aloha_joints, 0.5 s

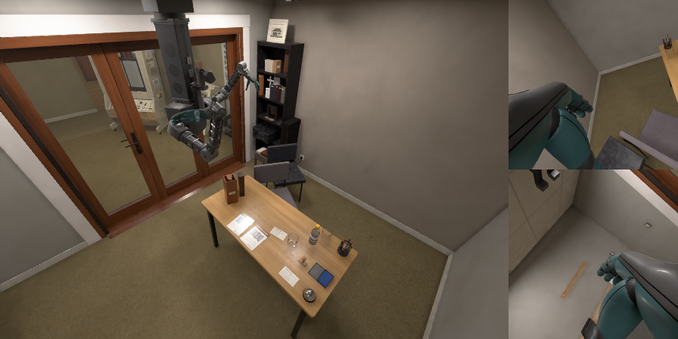R joints 63 12 5 102 72 97 -78, 362 -542 1025, 9 -100 -3, -100 -9 0, 96, tips 15 -22 118, 21 116 118, 4 117 120, -12 117 116. L joints -5 86 57 105 91 -105 13, 375 515 884, 0 0 -100, -100 0 0, 96, tips 15 12 123, 21 -106 124, 4 -106 125, -13 -107 122. Torso joints 754. Base. Camera 990 -1349 1465, -24 75 -62, 95 31 1
[-0.088, 1.506, 1.000, 1.837, 1.595, -1.836, 0.220, 1.00, 0.015, 0.012, 0.123, 0.021, -0.106, 0.124, 0.004, -0.106, 0.125, -0.013, -0.107, 0.122, 1.108, 0.216, 0.081, 1.780, 1.259, 1.695, -1.360, 1.00, 0.015, -0.022, 0.118, 0.021, 0.116, 0.118, 0.004, 0.117, 0.120, -0.012, 0.117, 0.116, 0.754, 0.000, 0.000, 0.000]

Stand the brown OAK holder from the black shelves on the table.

[-0.089, 1.509, 0.999, 1.836, 1.596, -1.836, 0.221, 1.00, 0.015, 0.012, 0.123, 0.021, -0.106, 0.124, 0.004, -0.106, 0.125, -0.013, -0.107, 0.122, 1.108, 0.216, 0.081, 1.781, 1.260, 1.693, -1.360, 1.00, 0.015, -0.022, 0.118, 0.021, 0.115, 0.118, 0.004, 0.117, 0.120, -0.013, 0.117, 0.116, 0.754, 0.057, 0.104, 0.318]
